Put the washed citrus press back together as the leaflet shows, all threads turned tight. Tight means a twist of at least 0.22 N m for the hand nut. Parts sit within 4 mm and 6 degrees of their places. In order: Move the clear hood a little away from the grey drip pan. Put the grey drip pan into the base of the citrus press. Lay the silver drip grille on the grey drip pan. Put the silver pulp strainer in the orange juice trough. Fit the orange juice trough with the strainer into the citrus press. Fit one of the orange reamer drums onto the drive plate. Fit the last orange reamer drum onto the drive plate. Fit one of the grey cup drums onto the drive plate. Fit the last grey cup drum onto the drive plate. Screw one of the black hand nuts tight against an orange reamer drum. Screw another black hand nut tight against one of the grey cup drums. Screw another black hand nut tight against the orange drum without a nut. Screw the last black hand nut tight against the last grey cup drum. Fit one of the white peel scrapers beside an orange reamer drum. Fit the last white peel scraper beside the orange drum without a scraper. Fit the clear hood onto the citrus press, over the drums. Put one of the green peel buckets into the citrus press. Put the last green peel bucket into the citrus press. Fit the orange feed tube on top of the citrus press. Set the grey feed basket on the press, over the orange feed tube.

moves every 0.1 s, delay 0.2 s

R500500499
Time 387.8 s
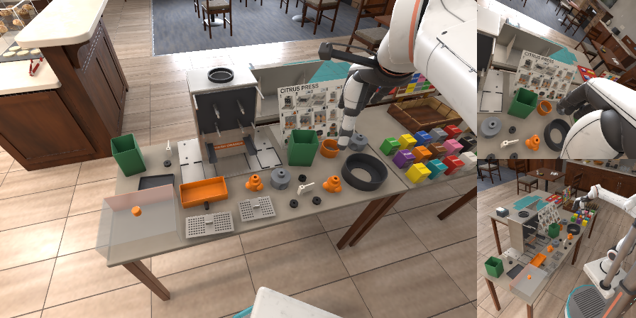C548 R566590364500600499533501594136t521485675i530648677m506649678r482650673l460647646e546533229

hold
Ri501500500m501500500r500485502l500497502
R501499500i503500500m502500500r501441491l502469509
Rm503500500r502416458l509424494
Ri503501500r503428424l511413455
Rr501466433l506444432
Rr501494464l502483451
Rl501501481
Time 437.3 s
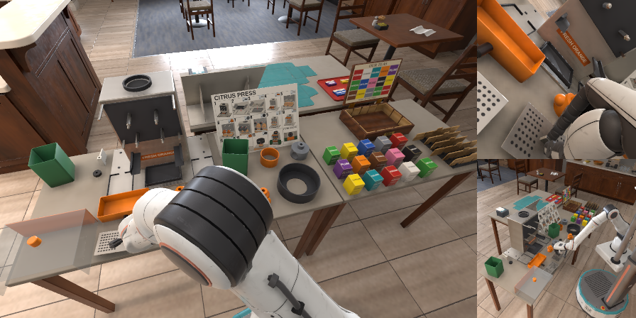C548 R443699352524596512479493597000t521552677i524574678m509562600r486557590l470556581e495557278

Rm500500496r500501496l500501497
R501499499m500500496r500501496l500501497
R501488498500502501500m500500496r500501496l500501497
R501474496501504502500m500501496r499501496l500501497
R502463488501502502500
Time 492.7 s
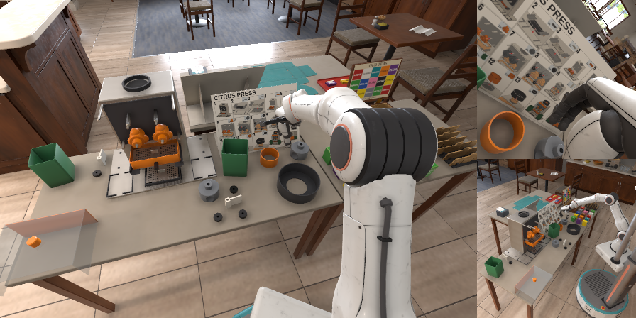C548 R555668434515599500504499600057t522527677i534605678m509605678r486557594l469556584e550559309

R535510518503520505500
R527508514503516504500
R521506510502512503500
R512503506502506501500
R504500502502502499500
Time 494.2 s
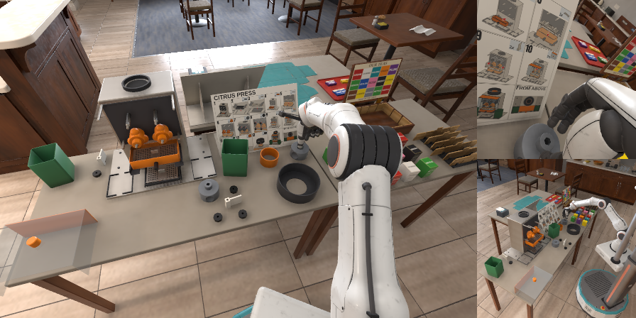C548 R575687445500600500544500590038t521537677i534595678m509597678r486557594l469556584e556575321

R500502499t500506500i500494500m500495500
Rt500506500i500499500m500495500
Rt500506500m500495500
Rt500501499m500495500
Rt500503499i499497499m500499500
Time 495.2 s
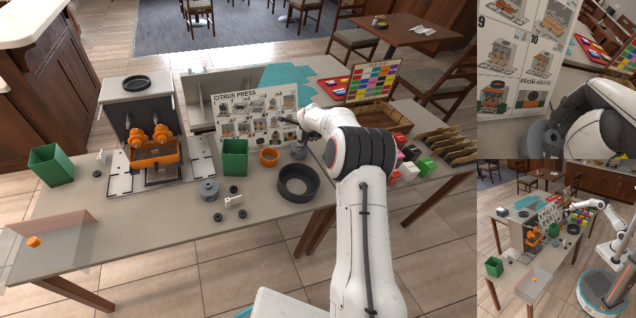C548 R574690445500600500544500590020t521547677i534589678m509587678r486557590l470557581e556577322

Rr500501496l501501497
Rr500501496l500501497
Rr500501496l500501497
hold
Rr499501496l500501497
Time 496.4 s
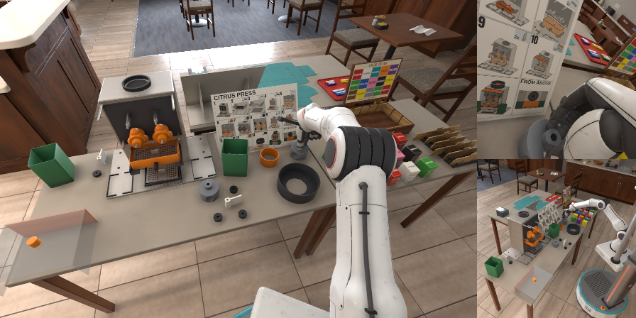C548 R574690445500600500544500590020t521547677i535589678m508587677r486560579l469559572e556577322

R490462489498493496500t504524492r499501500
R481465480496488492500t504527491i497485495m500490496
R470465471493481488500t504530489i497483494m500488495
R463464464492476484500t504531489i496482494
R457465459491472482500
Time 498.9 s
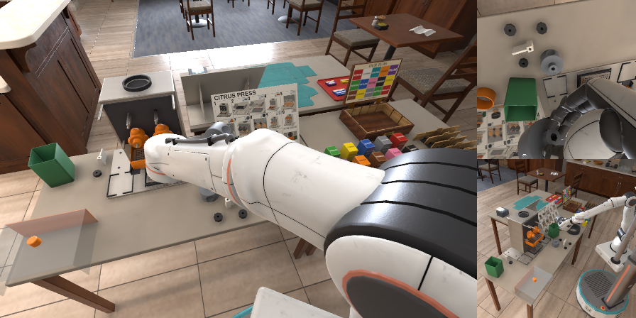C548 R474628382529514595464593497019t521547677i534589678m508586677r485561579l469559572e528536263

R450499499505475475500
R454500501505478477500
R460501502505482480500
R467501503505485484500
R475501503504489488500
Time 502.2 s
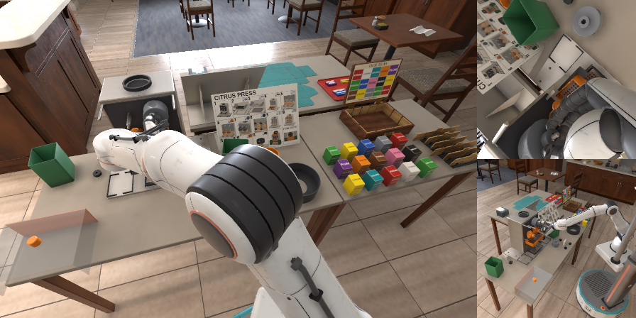C548 R427628409476501597524597505021t521547677i534590679m508587677r485561579l469559572e503554283

Rt501508498i499495499m500497499
Rt500499500i500501500m500501500
R500499500500500500500t500499500i500501500m500501500
Rt500498500i500502500m500502500
Rt500498500i499502500m500502500
R501499499t500493500i499505500m500506500r500499502l500499502
Rt500489500i499510499m500512500r501496505
R502499495t500489500i500508499m500509500r500497509l501497507
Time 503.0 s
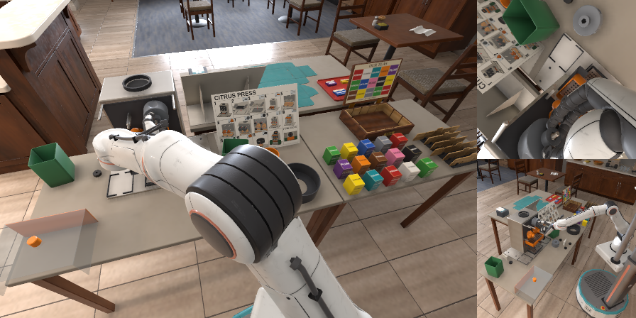C548 R427628409476501597524597505028t521543677i533594679m508590677r485560580l468559572e503554283

R505499483t500494500i500502500r500499506l501499504
R508499471r500500504l501498508
R509499469m501500501r500500503l501499506
R508499475
R505500486r500500503
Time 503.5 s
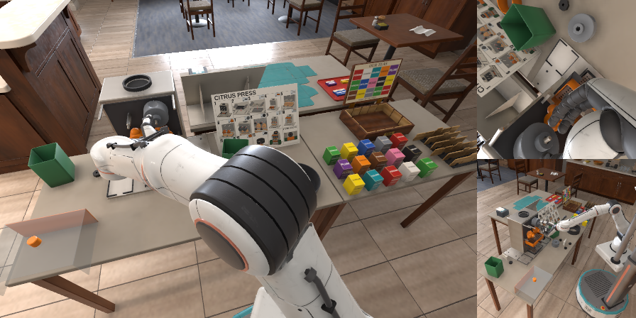C548 R429628399475500597524597506045t521533677i533599678m508599678r486557589l469556582e506549278

Rr500500503l501500502
Rr500500503
hold
R503499499499501500500t500498500i500502500m500502500
R508502498495507502500t500494500i500506500m500506500
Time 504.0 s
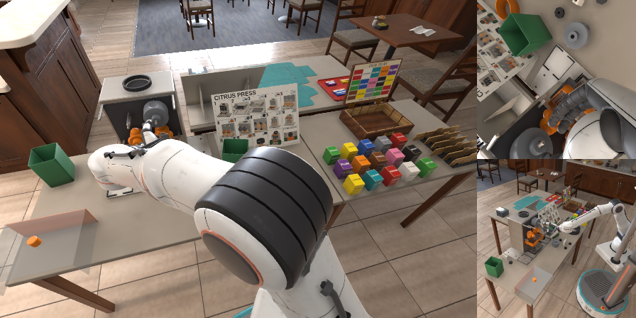C548 R431628396476501597524597505045t521533677i533599678m509599678r486557593l470556585e507548276

R515505497491514504500
R520509496486520506500
R523513496482523508500
R524517495479524510500
R525521495476524511500
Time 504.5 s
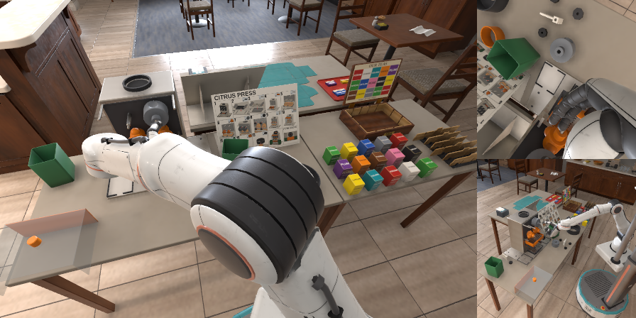C548 R440633394502519598514597481057t521527677i533605678m509605678r486557593l470556585e506550279

R525523496474523513500
R524525497474521514500
R524526498473520515500
R524527499472519516500
R525529500472518517500
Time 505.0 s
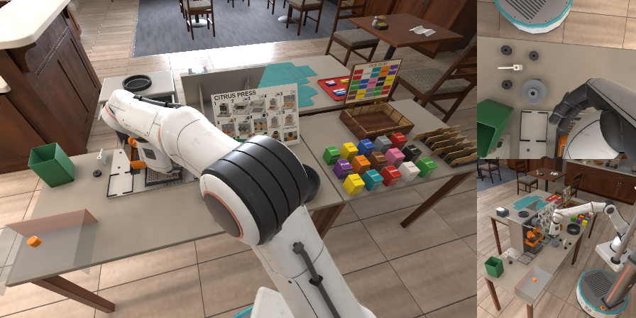C548 R454648390528565571476576439057t521527677i533605678m509605678r486557593l470556585e507557292

R525531500473517517500
R524530501475516518500
R523529501477514518500
R520526501480512516500
R517522500484511513500
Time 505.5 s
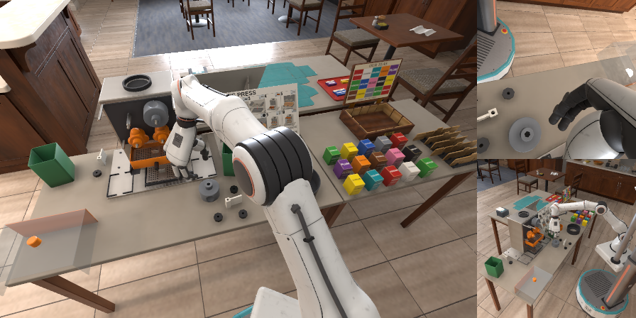C548 R465666387516596523438528427057t521527677i533605678m509605678r486557593l470556585e516570310

R513517500488509511500
R510513500491506509500
R506507499495503505500
hold
hold
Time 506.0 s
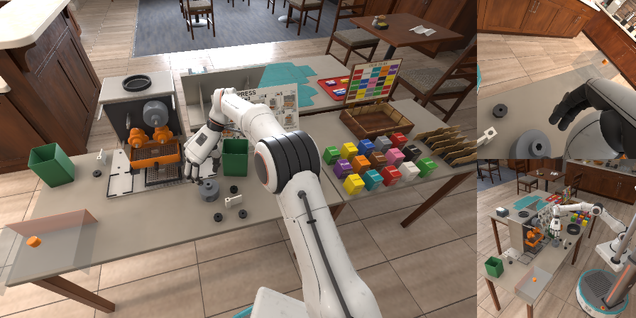C548 R470675386500600500426500433057t521527677i533605678m509605678r486557593l470556585e523579319

R501499499
R501501500t501505500i500496500m500496500
R501511500500501500500t501508500i500494500m500494500
R501522501501502500500i500494500m500494500
R501525501t500505500i500493500m500494500
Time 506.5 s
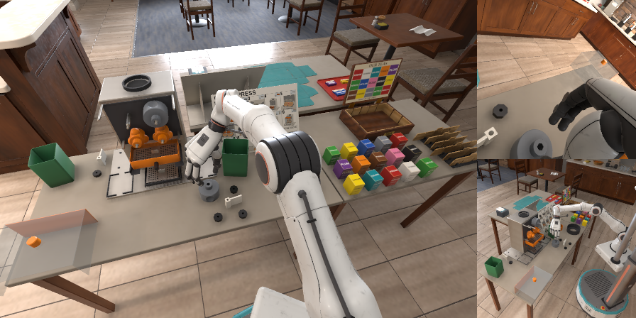C548 R470677387500600500425500434050t521531677i533602678m509602678r486557593l470556585e523580320

R501521500t500504500i500493500m500494500
R501517499t500504500i500493500m500494500
R501515499t500504500i500493500m500494500
R500508499t500505500i500493500m500494500
Rt499505500i500498500m500494500
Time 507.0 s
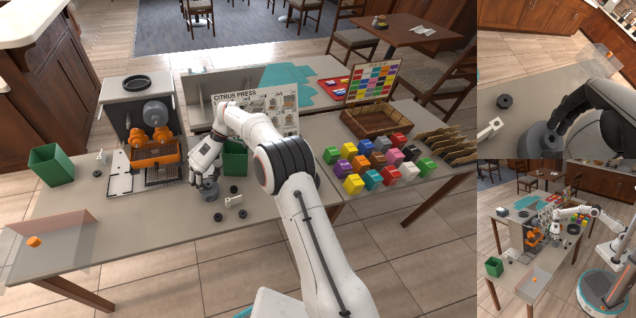C548 R470689387500600500424500434031t522539677i533591679m509592678r486557593l470556585e523585322

Rt500505499i500500499m500494499
Rt500500499m500497499
Rt501511497i499491498m499494497r500500499l500500498
Rt502523493i499486496m499489495r500500496l500500496
Rt503532489i498483495m499485493l501500496
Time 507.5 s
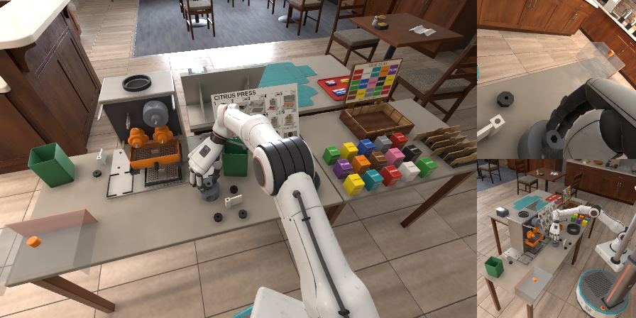C548 R470690387500600501424500434025t522542676i533588678m509588678r486557593l470556585e523585322

Rt502524493i498488497m500489496r500500496l501501496
Rt502521494i498489497m500491496r500500496l501501496
Rr500501496
Rr500501496l501501497
Rr500501496l500501497
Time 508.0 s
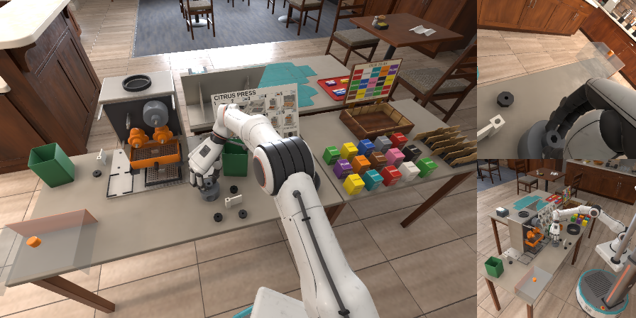C548 R470690387500600501424500435022t522543676i534586678m509587678r486557586l470557578e523585322

hold
Rr500501496l500501497
hold
Rr499502497l500501497
hold
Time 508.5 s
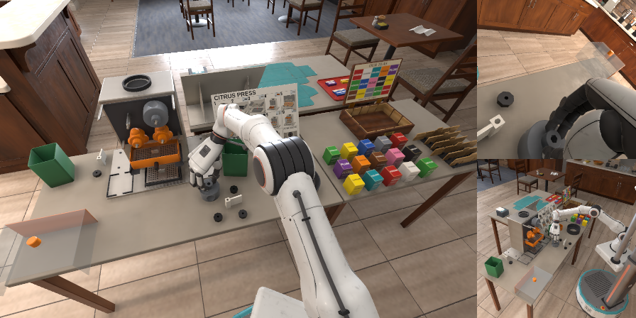C548 R470690387500600501424500435022t522543676i534586678m509587678r486559581l470558574e523585322

hold
R500498499r500502499
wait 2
R500484498
R498470496502499498500
R492462491506495493500t502524493i497487496m499490496
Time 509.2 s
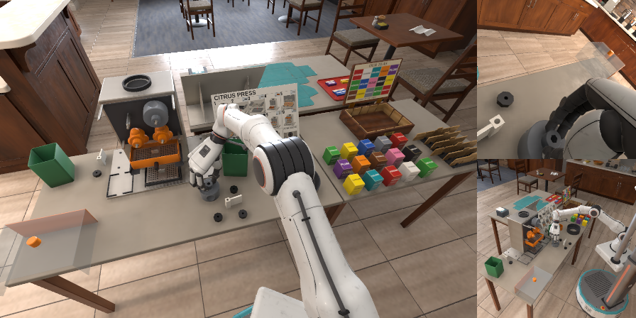C548 R470686387500600501425501434022t522543676i534586678m509587678r486561579l469559572e523584321

R485462484510491488500t503527491i497485495m499488495
R477461478516488483500t503530490i497484494m499487494
R472460474521485480500
R468459473525482479500
R467460475528481481500
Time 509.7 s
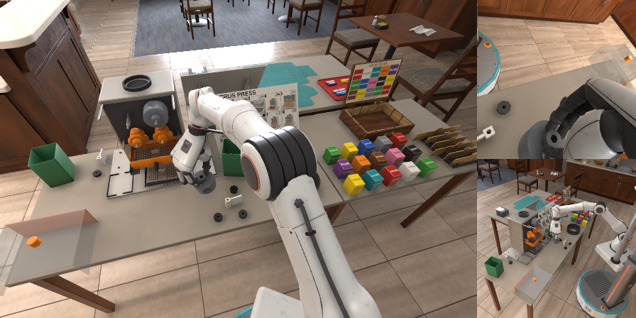C548 R462668380521594526441533426021t521544676i534586678m509587678r486561579l469559572e514565305

R467462478529481484500
R466463481530480486500
R465465486531479489500
R463467490531478492500
R460469495530477495500
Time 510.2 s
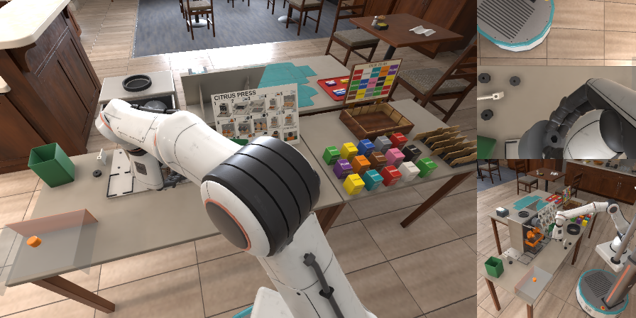C548 R445646373524557579483582446021t521544676i534586678m509587677r486561579l469559572e507550280

R457471499529476497500
R458476503525476499500
R461481505521478501500
R467485506517481501500
R474490505512485501500
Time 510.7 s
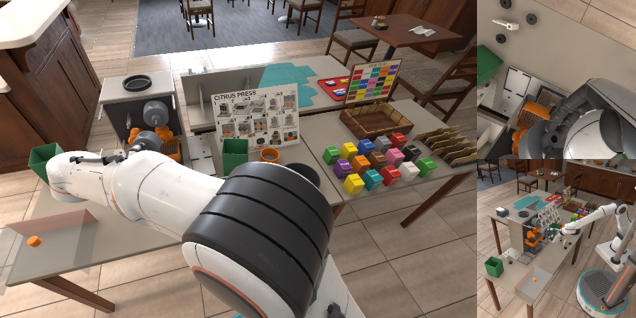C548 R421631375487511599500599489021t521544676i534586678m509587677r486561579l469559572e506546269

R485494503506491501500
hold
hold
hold
Rt504529490i497483494m500488495
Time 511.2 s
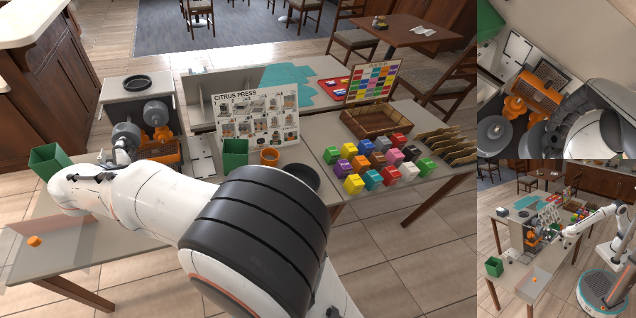C548 R412627377474501596500600499021t521544676i534586678m509587677r486561579l469559572e505546269

hold
R501499501
R501499501501500500500
hold
hold
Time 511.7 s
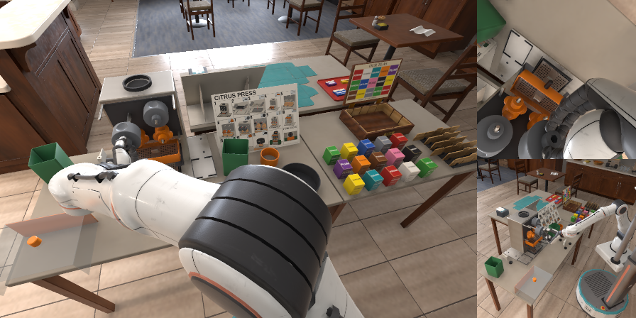C548 R412627377474500596500600500021t521544676i534586678m509587677r486561579l469559572e505547269

R499500504501501502500
R497502510501502503500
R497502513
R498499513
R498498513
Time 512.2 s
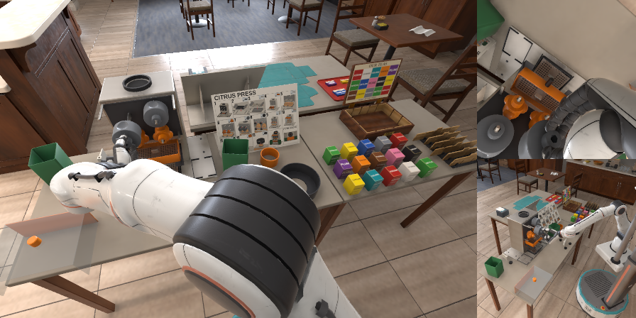C548 R411628381476499597498600501021t521544676i534586678m509587677r486561579l469559572e503549271

R497498515
R495498521
R493499528
R492499532
R493498531
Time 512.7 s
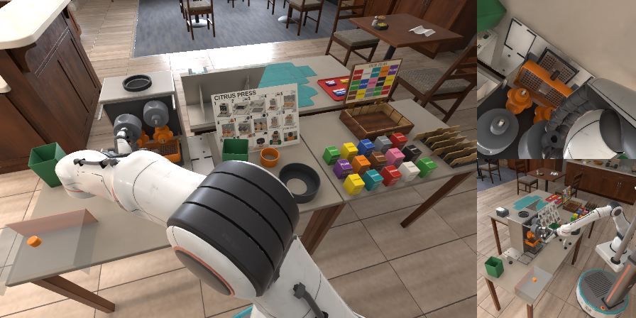C548 R408628394476499597498600500021t521544676i534586678m509587677r486561579l469559572e500553277

R495498523
R497498514
R499498505
hold
hold
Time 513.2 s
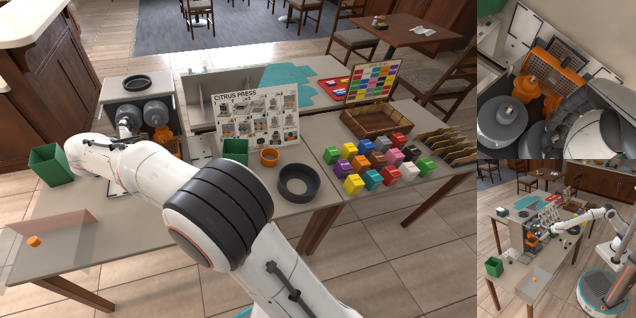C548 R405628402476499597498600500021t522544676i534586678m509587677r486561579l469559572e496559282

R500499500500500501500t504522493i497487495m499491497
Rt501508498i499495499m500497499
Rt500499500i500501500m500501500
Rt500499500i500501500m500501500
Rt500498500i500502500m500502500
Rt500498500i500502500m500502500
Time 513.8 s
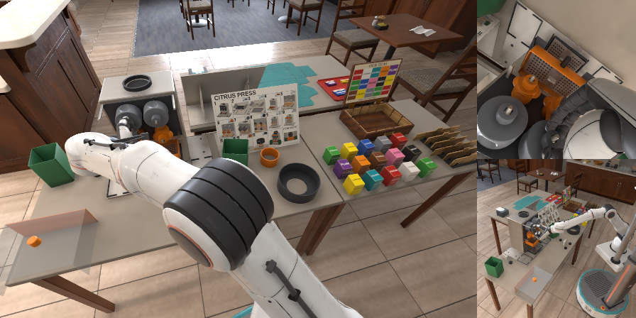C548 R405628403476499597497600500024t522542676i534587678m509588678r486561579l469559572e496559283

R501499499t500495500i500507500m500506500r500499502l500499502
R502499496t500492500i500512499m500510500
R505499483t500494500i499511499r500497509l500499506
R509499471i499505500r500498506l502496506
R509498468r500496506l501498507
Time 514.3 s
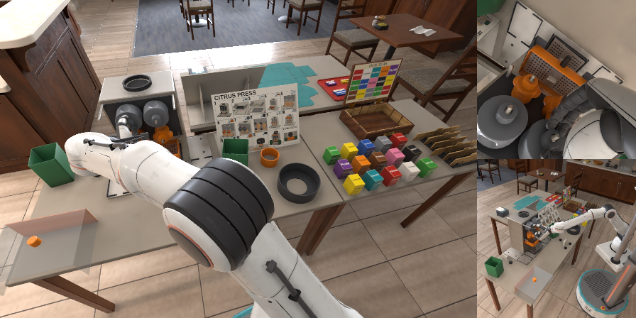C548 R405628401475499597497600500040t522535676i534597678m509596678r486560581l469558574e497557281

R507499475r500498505l500501504
R505500486i500499500l500501504
Rr500500503
Rr500501502
Rr500501502l501499502
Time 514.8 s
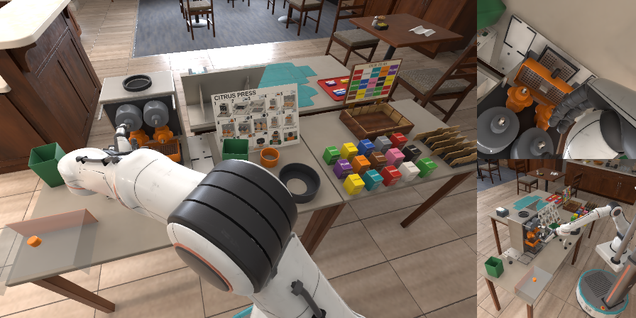C548 R409628389475499597497600501045t522533676i533600678m509599678r486556591l469556582e501552276

hold
hold
hold
R501499499
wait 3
R509506495495504503500t500494500i500506500m500506500
R518513491488508506500t500491500i500509500m500509500
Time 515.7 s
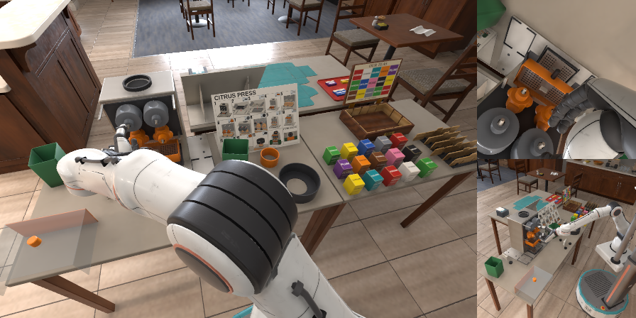C548 R409628389475499597497600500045t522533676i534599678m509599678r486557593l470555585e501552276

R525517489484510508500
R529519488481512510500
R533522487479515513500
R535525486477517514500
R536526485476518515500
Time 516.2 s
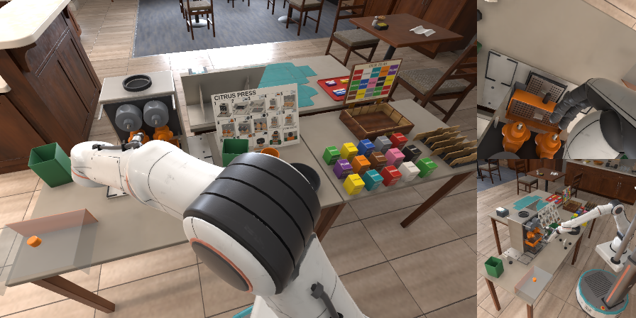C548 R423640383494526596478594474062t521525676i534608678m509608678r486557593l470555585e507548275

R536526485476519516500
R537526486476521517500
R538526487476522517500
R537526488477523516500
R537526488478524517500
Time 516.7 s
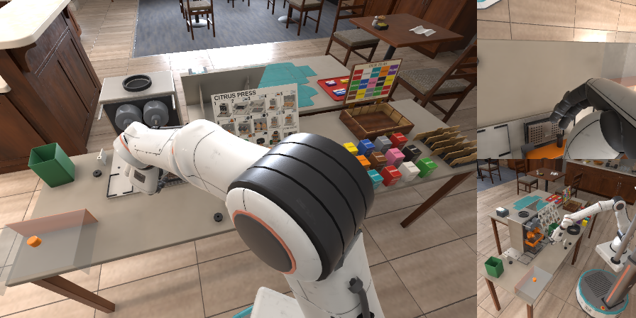C548 R443656374513565575439565454063t521525676i534608678m509608678r486557593l470555585e517544278

R536526488479525517500
R538526488480526516500
R537525489481527515500
R536525490482528515500
R534525490484527514500
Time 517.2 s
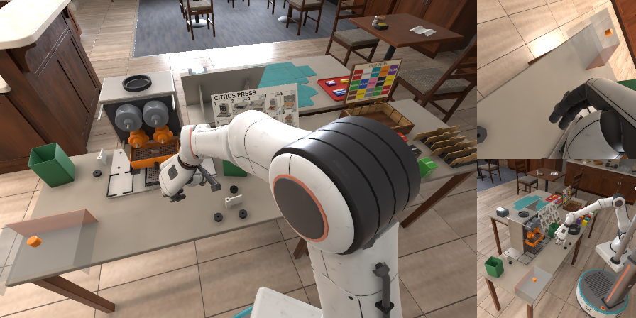C548 R462672365516592536407526475063t521525676i534608678m509608678r486557593l470555585e526543283

R533523490485526512500
R529520491487524510500
R524517492490520508500
R519514493493516506500
R515510495495513504500
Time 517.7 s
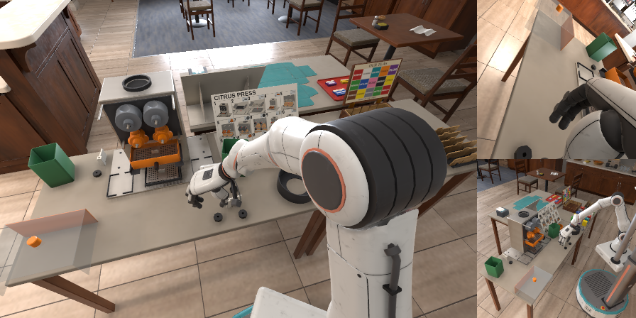C548 R478684359504600505402503518063t521525676i534608678m509608678r486557593l470555585e533544288

R509505497497507502500
hold
hold
hold
R500511499501497499500t500506500i500495500m500495500
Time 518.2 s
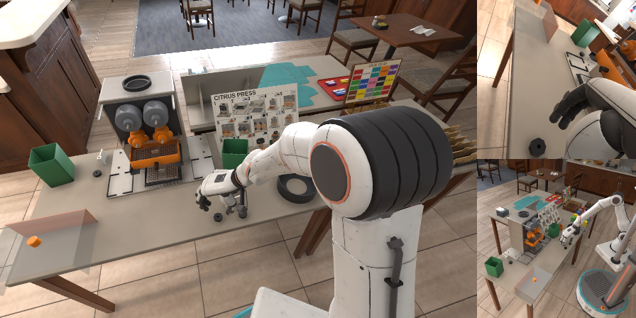C548 R481687357500600500404500529063t521525676i534608678m509608678r486557593l470555585e535544289

R500523500501494499500
R500526500500495500500m500495500
R501522500t500504500i500495500m500495500
R501518499501499500500m500495500
R500515499t500503500i500495500m500495500
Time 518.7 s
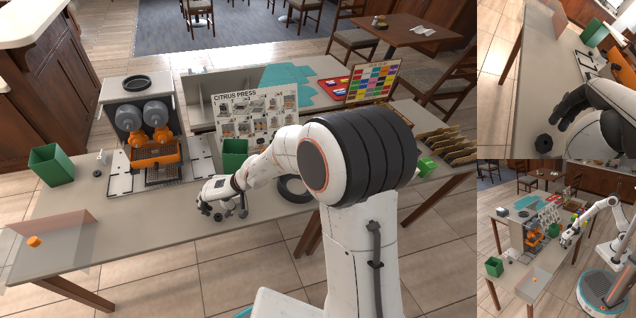C548 R481698358501600500403501523051t522531676i534603678m509602678r486557593l470555585e533550296

R500509499t500503500i500495500m500495500
Rt500503500m500495500
Rt500504500i500495500m500495500
Rt500504500i500495500m500495500
Rt499504500m500495500
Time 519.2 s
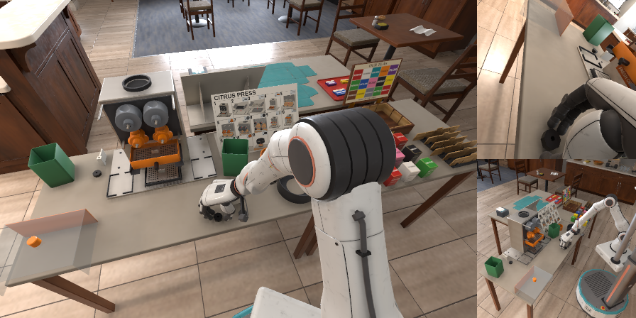C548 R481702358501600501403501523038t522535676i534595678m509594678r486557593l470555585e532552299

Rt499504500i500495500m500495500
Rt500504500i500495500m500495500
Rt500501500i500495500m500495500
Rt501505499i500498499m500498499
Rt502517496i499493498m499494497r500501497l500501497
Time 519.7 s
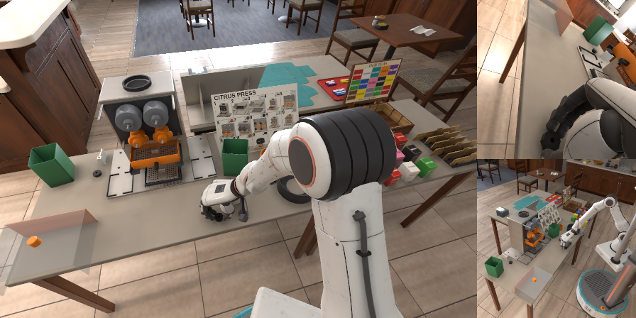C548 R481702358501600501403501523029t521539677i534589678m509587678r486557593l470555585e532552299

Rt503529491i498489496m499490495r500500496l501500496
Rt503531490i497486495m499487494r500500496l501501496
Rt503530490i497483494m500486494r500500496l501501496
Rr500500496l501501496
Rr499500496
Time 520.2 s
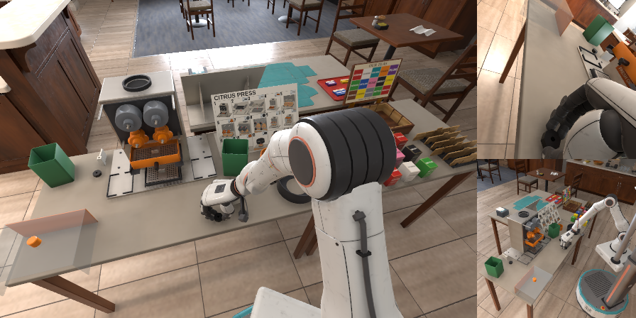C548 R481702358501600501403501523024t521542676i534590678m508586677r486557589l470556580e532552299

Ri497483495r499501496l500501497
R501497499r499501496l500501497
R500485499
R498473500502498499500r500501497l500501497
R494467502506494496500
